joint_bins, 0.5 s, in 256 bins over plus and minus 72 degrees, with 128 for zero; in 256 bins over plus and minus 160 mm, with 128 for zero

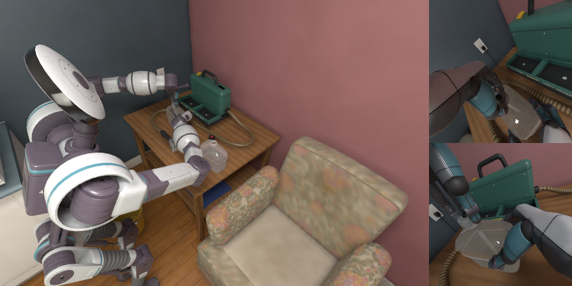R joints 86 -6 -83 69 16 -37 114, 744 475 811, -1 79 -61, 100 1 0, 93, tips 22 1 154, 30 117 157, 6 111 155. L joints 96 66 -71 99 44 -96 98, 746 528 913, 0 0 -100, -38 -93 0, 37, tips 22 -27 153, 31 -84 155, 6 -85 154. Torso joints 421. Base. Camera 119 -726 1797, 45 57 -68, 79 -62 0

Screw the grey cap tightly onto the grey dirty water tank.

128 128 128 128 128 128 128 167 128 128 128 128 128 128 128 128 128 127 128 128 128 127 130 127 47 128 128 128 128 128 128 128 128 128 128 128 128 128
